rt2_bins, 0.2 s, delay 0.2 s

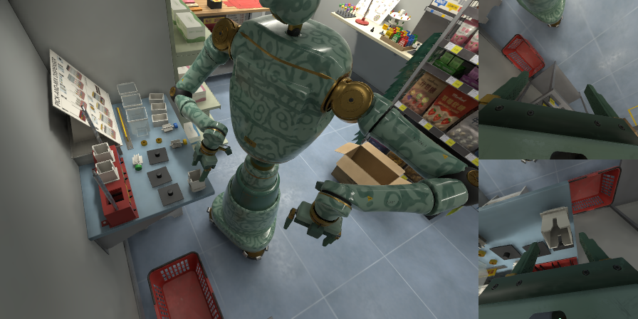R 313 -113 884, 32 -12 -94, 36 93 0, 78. L 295 357 1025, 0 -1 -100, -34 94 -1, 110. Base. Camera 679 347 1680, -52 -37 -77, -68 73 10

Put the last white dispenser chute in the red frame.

0 129 128 114 128 127 127 73 128 128 128 128 128 128 0 128 128 128
